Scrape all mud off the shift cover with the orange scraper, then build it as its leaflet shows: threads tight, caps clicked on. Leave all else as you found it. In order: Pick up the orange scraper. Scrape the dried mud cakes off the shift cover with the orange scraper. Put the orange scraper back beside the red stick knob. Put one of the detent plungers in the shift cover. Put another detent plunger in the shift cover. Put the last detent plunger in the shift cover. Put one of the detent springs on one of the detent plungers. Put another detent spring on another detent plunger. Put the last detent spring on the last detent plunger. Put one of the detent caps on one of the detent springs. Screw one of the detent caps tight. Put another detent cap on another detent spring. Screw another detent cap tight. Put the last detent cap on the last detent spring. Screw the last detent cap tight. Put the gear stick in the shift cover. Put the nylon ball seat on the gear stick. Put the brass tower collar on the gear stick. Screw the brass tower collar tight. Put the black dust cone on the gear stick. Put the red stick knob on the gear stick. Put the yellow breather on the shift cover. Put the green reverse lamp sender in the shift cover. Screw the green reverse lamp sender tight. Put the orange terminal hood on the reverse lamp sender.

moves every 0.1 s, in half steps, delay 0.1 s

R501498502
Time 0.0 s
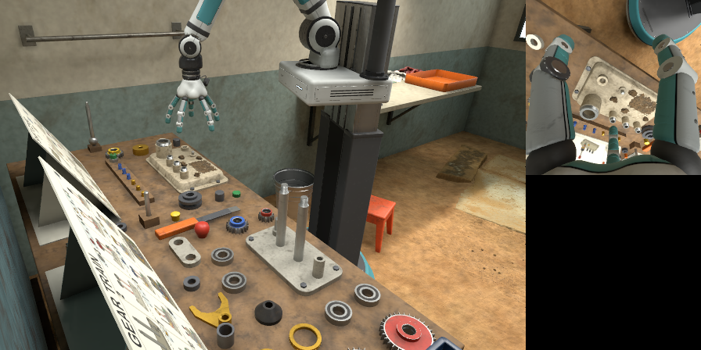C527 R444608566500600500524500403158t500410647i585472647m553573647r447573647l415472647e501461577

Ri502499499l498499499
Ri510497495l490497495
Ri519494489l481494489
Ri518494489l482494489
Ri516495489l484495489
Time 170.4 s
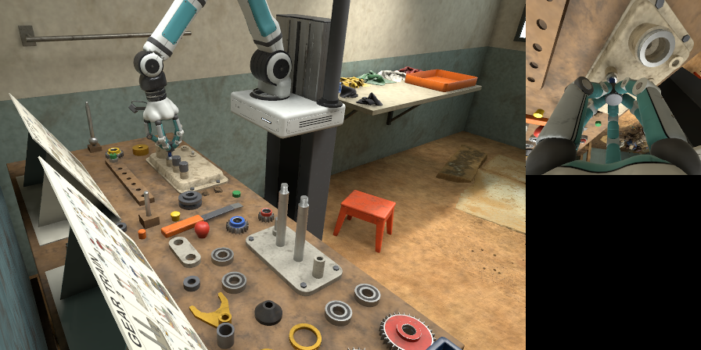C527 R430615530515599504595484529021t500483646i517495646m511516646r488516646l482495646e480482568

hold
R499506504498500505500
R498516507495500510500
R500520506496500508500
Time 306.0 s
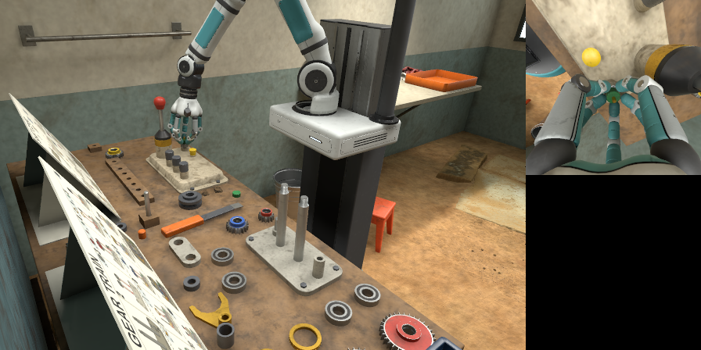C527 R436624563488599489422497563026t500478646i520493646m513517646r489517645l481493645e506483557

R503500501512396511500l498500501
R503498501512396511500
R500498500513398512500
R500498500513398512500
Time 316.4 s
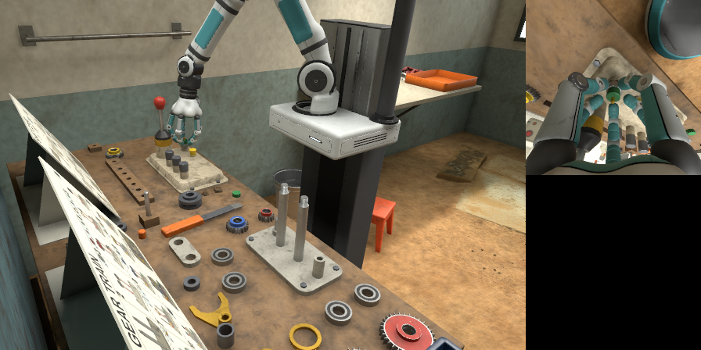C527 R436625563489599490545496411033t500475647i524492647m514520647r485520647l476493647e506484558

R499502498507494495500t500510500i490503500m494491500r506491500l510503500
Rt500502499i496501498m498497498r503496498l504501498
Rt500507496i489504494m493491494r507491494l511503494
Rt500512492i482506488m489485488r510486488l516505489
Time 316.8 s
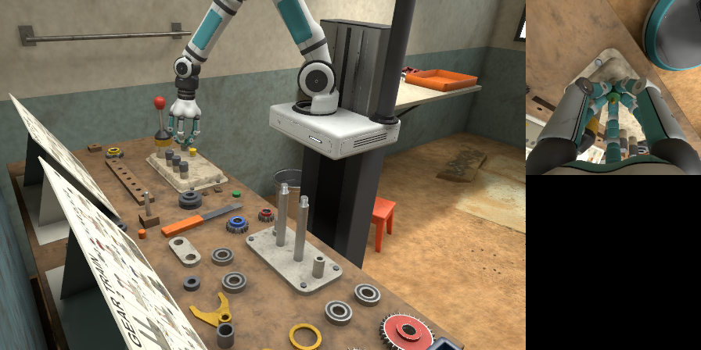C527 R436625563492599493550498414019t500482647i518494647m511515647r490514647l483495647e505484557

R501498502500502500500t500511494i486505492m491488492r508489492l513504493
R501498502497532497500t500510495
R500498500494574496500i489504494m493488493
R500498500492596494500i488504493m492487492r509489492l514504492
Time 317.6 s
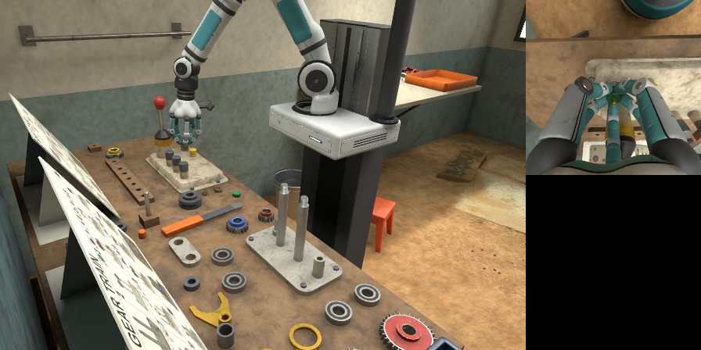C527 R436625564492599493458491410016t500484645i515494645m510513646r491513645l485496645e504484557

R502498499489602493500l518504489
R502498499489604493500
R502498499489604493500
R501498497489602493500i482508488m486483486r509483488l518502490
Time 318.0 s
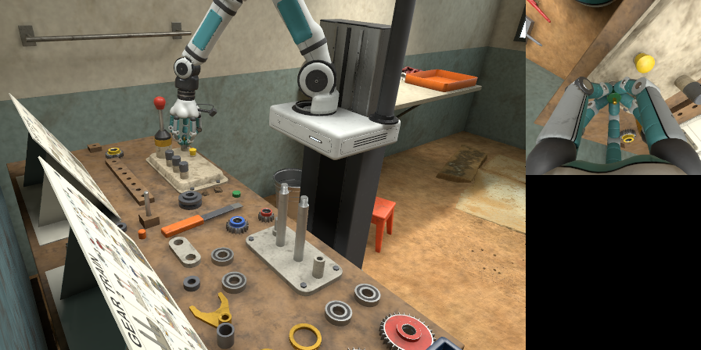C527 R436625564492599494410490458016t500484645i516494646m511513646r492513645l485497645e505484557

R501498497489602493500
R501498497489604493500
R499498498489604493500
R499498498489604493500i481509487m485484486r508483489l518501490
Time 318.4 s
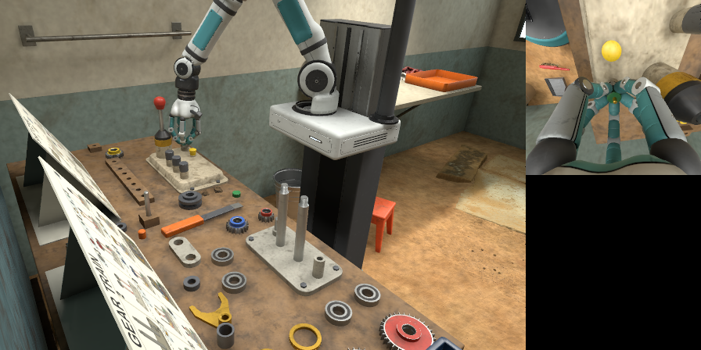C527 R436625564492600494410495544016t500484645i516493646m511513646r492513645l484497645e505484557

R499498498489602493500
R499498498490598495500t500511493i484508489m487487489r507486491l515501492
R499498498491564499500t500505497i494503496m496495496r503495497l506501497
Rt500500499i500499500m501500500r501501500l500501500
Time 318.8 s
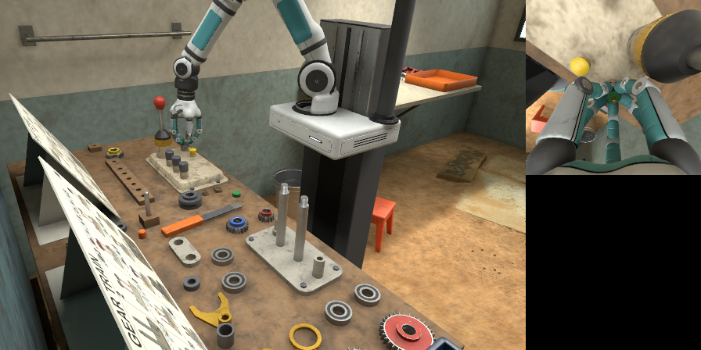C527 R436625564493600494463502593017t500483646i516494646m510513646r490513645l484495645e504484556

R499498498493504505500i500499500m502500500l499501500
R500496500491496510500t500499500i501499500m502500500r501502500
R500496500498460511500m502500500r501501500l499500500
R500498500506420511500t500497500i503499499m502502499r500502499l498499499
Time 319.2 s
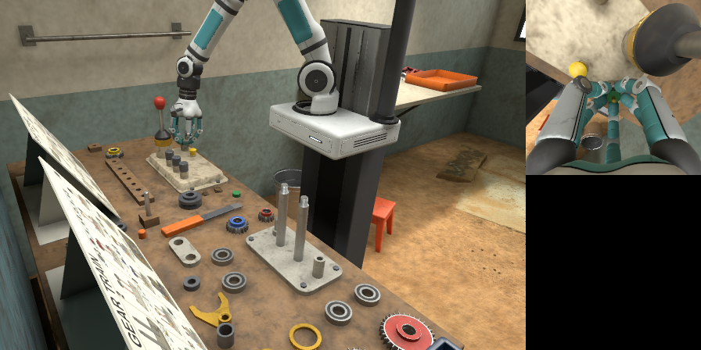C527 R436625564489599490462505593020t500481646i518493646m512514646r490515646l482496645e505484557

R500498500510400511500t500495500i505498500m503505500r497505500l495498500
R500498500512398511500i505499500r496506500l493497500
R503498501512398511500t500496501m502504501r496504501l495497501
R503500501512396511500l498498501
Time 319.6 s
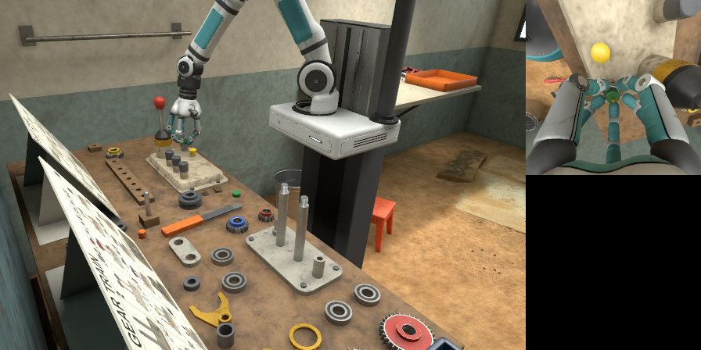C527 R436625563488599490410494543030t500477646i522492646m515518646r487519645l477494645e506484557

R503500501513398512500m500502500r499500501
R500498500513398512500
R502498499512398511500i501500500
R502498499512398511500
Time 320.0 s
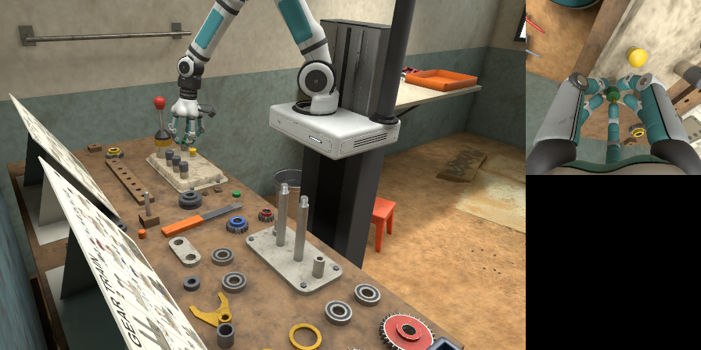C527 R436625564488599490407485466033t500475647i523492646m515520646r486520647l476492646e506484558

R502498499512398511500
R501498502512398511500
R501500502512398511500
R502500499512398511500
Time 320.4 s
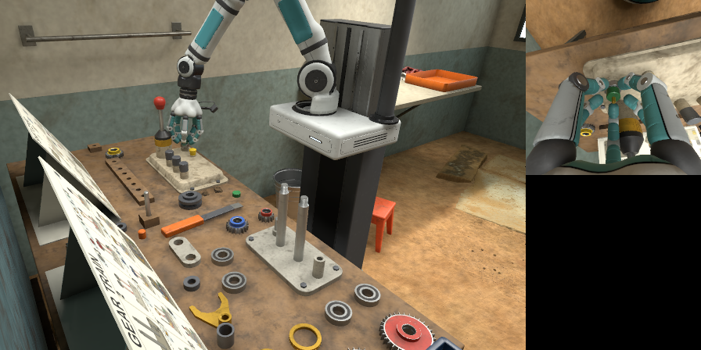C527 R436625564488599489460485409033t500475647i524492646m515520646r486520647l476492646e506484558

R502498499513398512500
R503498501513398512500
R503498501512408509500t500502500i499501500m499499500r501498500l501500500
R500502500511444500500t500506500i496502500m497496500r503495500l504501500
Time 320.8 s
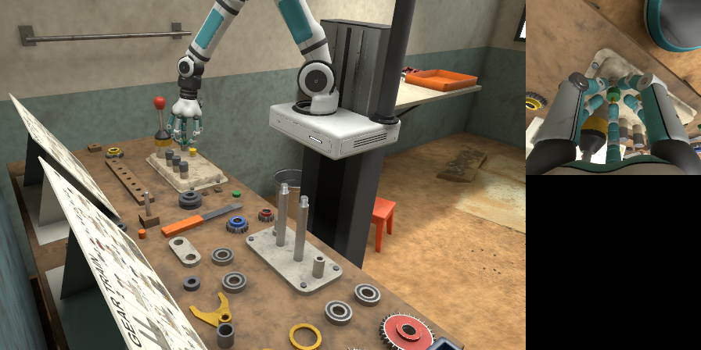C527 R436625564488599490536494407033t500475647i524492646m515520646r486520647l476492646e506484558

R499502498509482495500t500509500i492503500m495494500r505493500l508503500
R499500498t500505500i490503500m494492500r505494500l510503500
Rt500505500i496501500m497496500r503495500l504502500
Rt500501500i501500500r503496500l505502500
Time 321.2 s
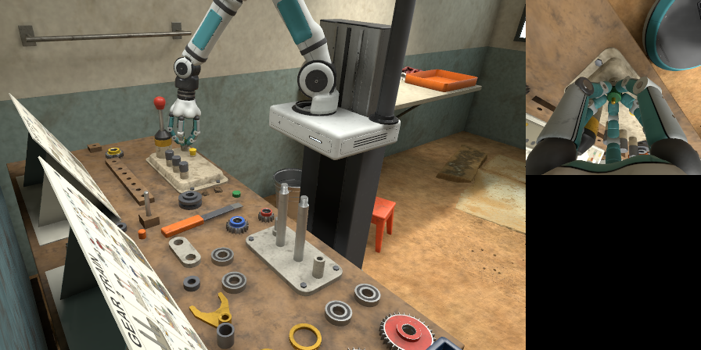C527 R436625563492599493550498414019t500482647i518494647m511515647r490514647l484495647e505484557

Rt500505498i494502497m497495497r504495497l505502498
Rt500510494i485505492m492488492r509489491l513504492
Rt500512493i482506490m490486490r510486489l515505490
R503502501
Ri484505491r509487491
Rt500511494i484505491m491486491r510486490l515504491
Rt500513493i482506489m490484489r512485488l517505489
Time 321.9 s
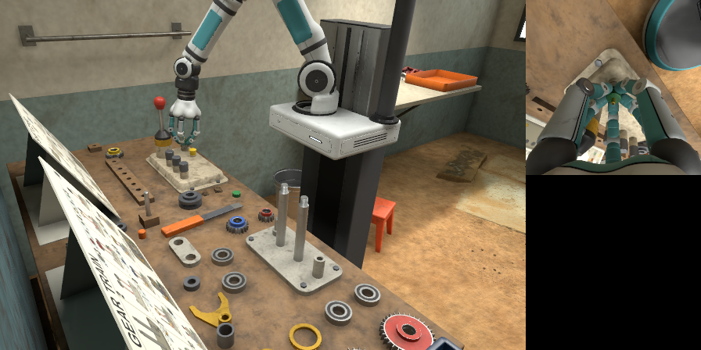C527 R436625563492599493550498413016t500484646i516495646m509514646r491513646l485496646e505484557

R501500502500500500500t500515491i480507487m488482487r513483486l519505487
Ri479507487r514482486l520506487
R503500501497526499500t500524484i468510475m481472475r520473474l531509475
R503500501494570496500t500529478i461512466m477466465r524467464l537511466
R502500499492596494500t500530477i460513464m477466463r524466462l538511464
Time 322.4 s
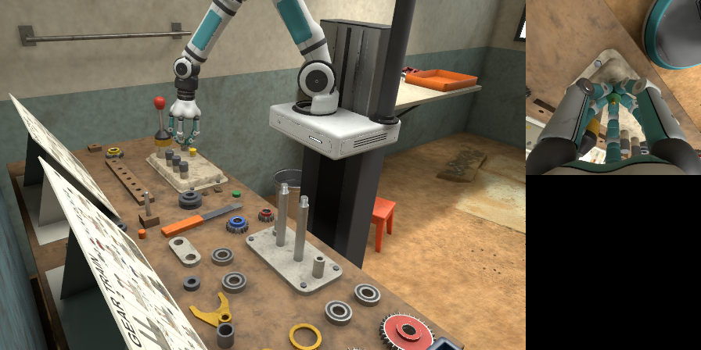C527 R436625563492599493543497410015t500485646i516495646m509514646r491513646l486496646e504484557

R502500499489602493500l538510464
R503500501489602493500i461514464m475467463
R502500499489602493500i460515463m474466462r523466462l539509464
R504500499490602495500t500530476i460516461m473466460r522465460l539508463
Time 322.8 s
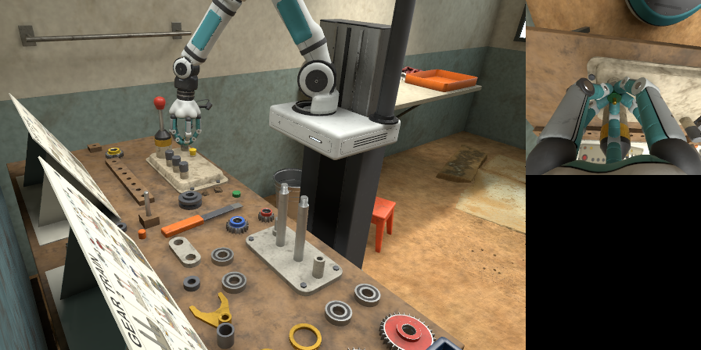C527 R435625564492600494469492405015t500485645i516493646m511513646r493513646l486497645e504485557

R504500499490602495500m472466459r522464460
R503500497489602493500
R503500497489604493500i459517459m471466457r521463459l540507463
R502500495489604493500
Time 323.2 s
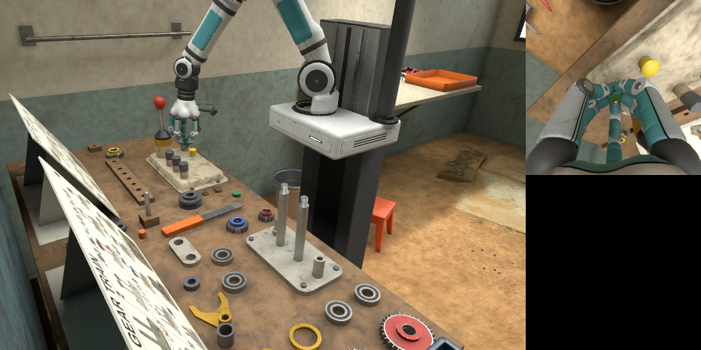C527 R436626564492599494411490455015t500486645i516493646m512513647r494513646l486497644e504484557

R501500496487602494500
R499500496485598495500
R499500496488582496500i459519459
R499500496490564495500
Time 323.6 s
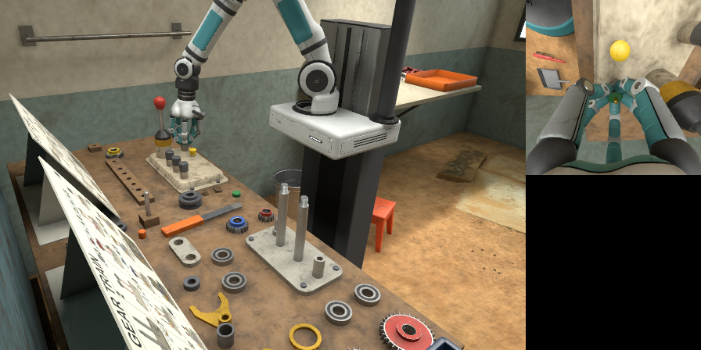C527 R436626564492600495403493522015t500485645i516493646m512513647r494513646l486496645e505484557

R496500495489556498500
R496500495489550500500t501530477i459521458m469467457r520462459l540507464
R497500497492532501500
Rt501530477i460523458r517461460l540503465
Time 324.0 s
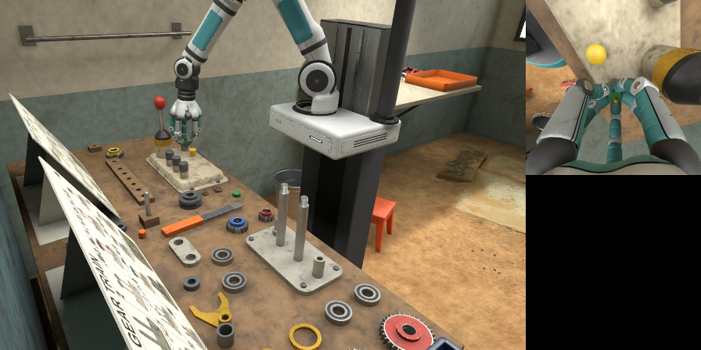C527 R436626564493600495427498568016t500485645i515491646m514511646r496515646l486498645e504484556

Rt501530477i461524458m466469457r516460460l540501465
hold
Rt501523484i465520468m473472469r516467470l532504476
Rt500509496i487508493m489490493r505487493l512500494
R494500496494500502500t500499500i500500501m501500500r500501500l499500500
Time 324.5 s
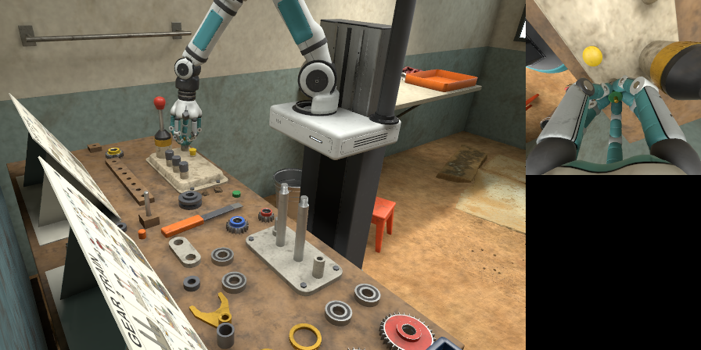C527 R436626564492600495430498571016t500485646i515490646m514511647r496515646l486499645e505484556

R495498498491492505500i501500500m500501500
R497498499491484510500t500500499m501501499r500501500
R498498501493488509500t500500499i501500499r500501499l500499499
R497498499t500498499i503499499m502502499r499502499l498499499
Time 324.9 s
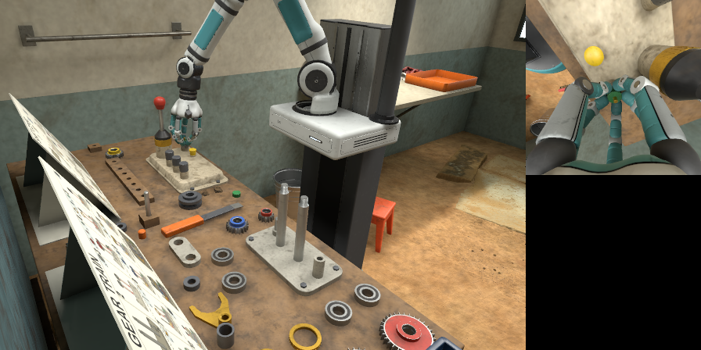C527 R436625564489599491426498567020t500483646i517489647m515513647r494517647l484498645e505484557

Rt500493500i507500500m502506500r494506500l493497501
Rt500492500i506501500m501506500r492505500l492495501
Rt500495501i505502501m499506501r493502501l492494502
Ri502502500l497497501
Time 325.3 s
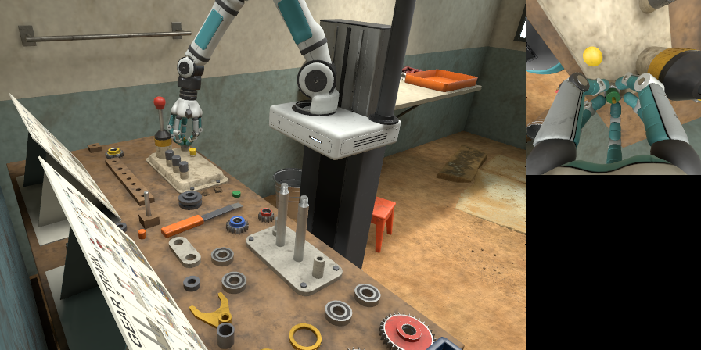C527 R436625563488599489425498566032t500476646i522490646m517517646r489521646l478495645e506484558

R501486502i501502500
R503466501m499501500r499499500
R513450489502498499500t500501500i500501500m499500500l502500500
R529446469502494499500r500499500
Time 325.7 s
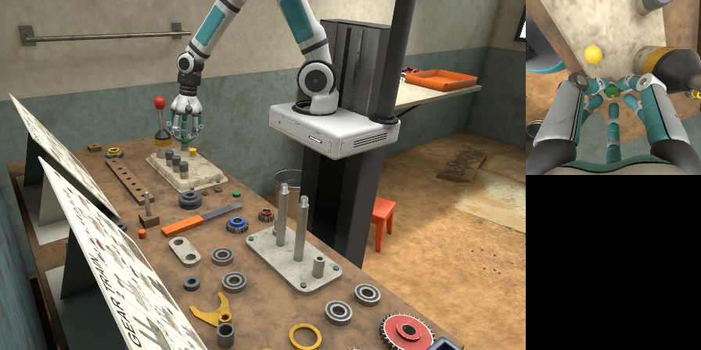C527 R436621563488599489425498566033t500475647i523492647m515520647r486520647l476492646e508483557

R536446445504490499500
R534448427503488497500
R525450415503486497500
R519454409503486497500
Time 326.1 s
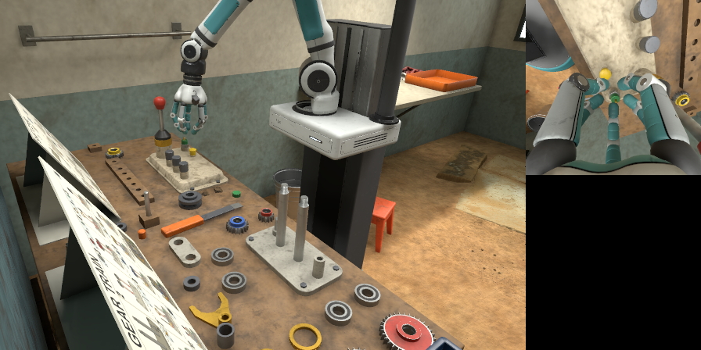C527 R443609550490599491420497560032t500476646i523492647m515520647r486520647l477492646e522477552

R514458406503488497500
R511460405503488497500
R509462404503488497500
R507464404501488497500
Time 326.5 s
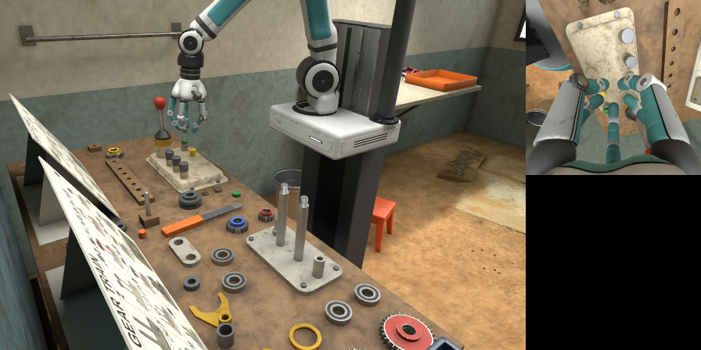C527 R446601532492600494415497553032t500476646i523492647m515520647r486520647l477492646e530475547

R504468403501488497500
R502472402501486497500
R499476401501486497500
R499480399501488497500
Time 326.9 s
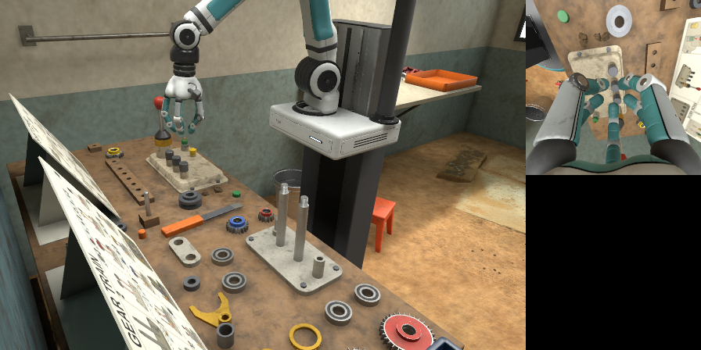C527 R447594510494600496410497544032t500476646i523492647m515520647r486520647l477492646e530475543

R496486398503488497500
R494490398503488497500
R492496399501488496500
R491504401501488496500
